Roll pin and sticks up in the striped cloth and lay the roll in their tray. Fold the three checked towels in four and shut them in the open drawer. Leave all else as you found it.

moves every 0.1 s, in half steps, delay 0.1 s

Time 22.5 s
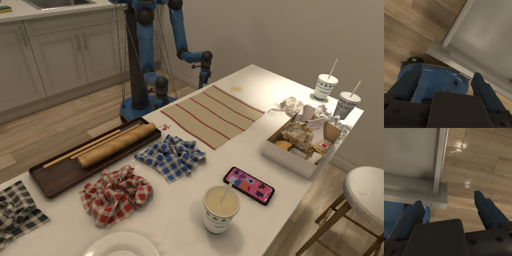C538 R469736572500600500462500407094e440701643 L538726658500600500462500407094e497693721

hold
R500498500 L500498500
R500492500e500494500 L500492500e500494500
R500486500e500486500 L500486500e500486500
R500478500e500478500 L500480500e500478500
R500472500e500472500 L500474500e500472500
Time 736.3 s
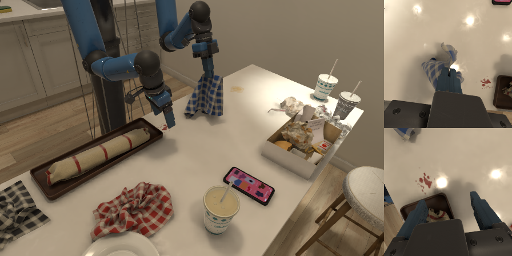C538 R486636430523596514561498420081e417607472 L526612473527592472429499429002e481607545

R500498508509498489500
R501498510515496483500
R501498512519494479500
R499498514521494477500
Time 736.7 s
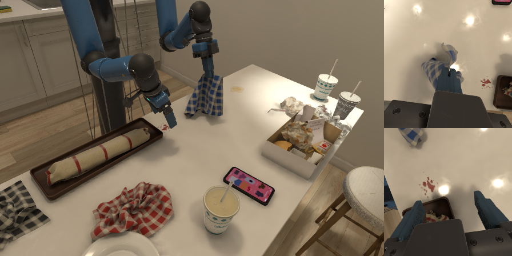C538 R486636432533591525563499422094e415608472 L526612473527592472429499429002e481607545

R499498516523494475500
R501498516523494475500
R501498516521494477500
R501496514521494477500
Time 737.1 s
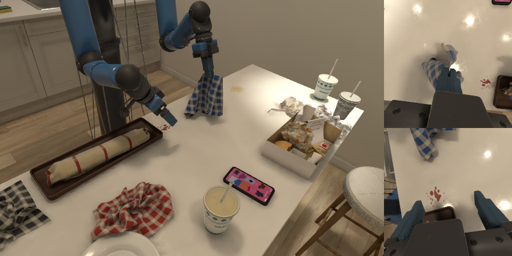C538 R486635435547578541566500425094e411609472 L526612473527592472429499429002e481607545

R501496514521494477500
R499496510517496483500
R498498508511498487500
R498498504506498494500
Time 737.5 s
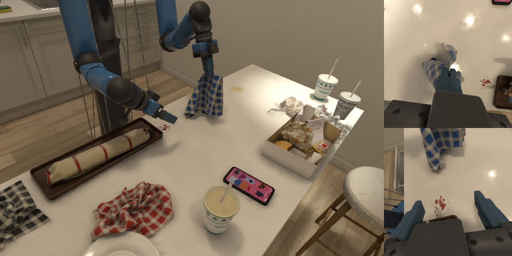C538 R486634437555565552569499427094e409609472 L526612473527592472429499429002e481607545

hold
hold
hold
hold
L498488500498500496500
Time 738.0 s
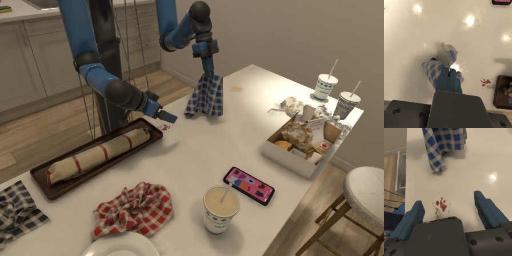C538 R486634438555564553569500428094e409609472 L526612473527592472429499429002e481607545

L498474500494498494500
L496462504491496490500
L492452506489496489500
L488452509487496489500
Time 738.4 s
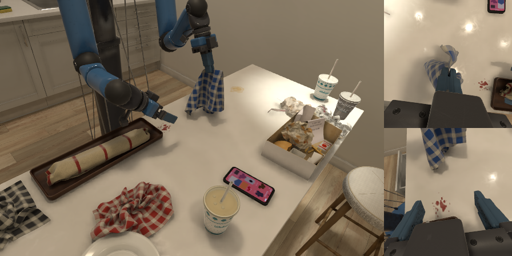C538 R486634438555564553569500428094e409609472 L525606473533589468430500428002e480607545

L489456511487496489500
L485462513489498489500
L483466517491498488500
L479470523491498488500
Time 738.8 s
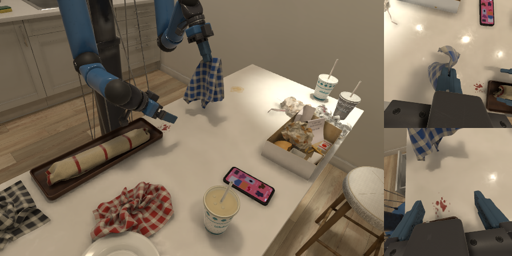C538 R486634438555564553569500428094e409609472 L522596477542582461432499427002e477608548

L473472525491500490500
L475480521494500492500
L483486517496500494500
L490494509
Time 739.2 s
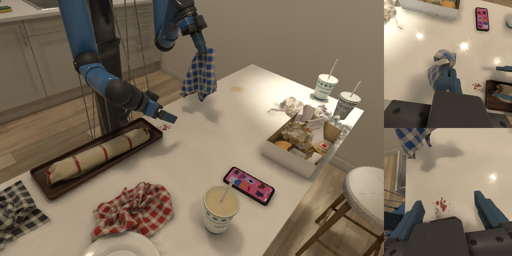C538 R486634438555564553569500428094e409609472 L517591481547577457432500426002e474610552

L498498502498500500500
hold
hold
hold
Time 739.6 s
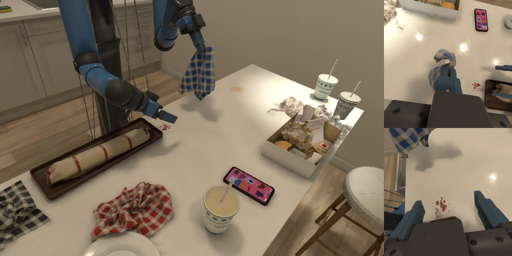C538 R486635438555564553569500428094e409609472 L516591482547577456432499427002e474610553

hold
hold
hold
hold
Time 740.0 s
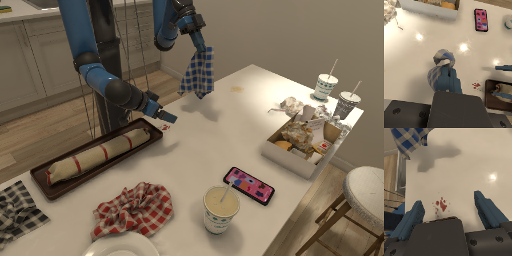C538 R486634438555564553569500428094e409609472 L516591482547577456432499426002e474610553

hold
hold
hold
hold
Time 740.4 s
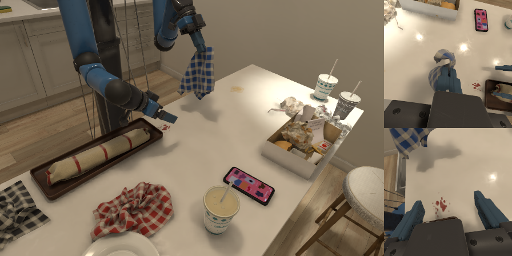C538 R486634438555564553569500428094e409609472 L516591482547577456432499426002e474610553

hold
hold
hold
hold
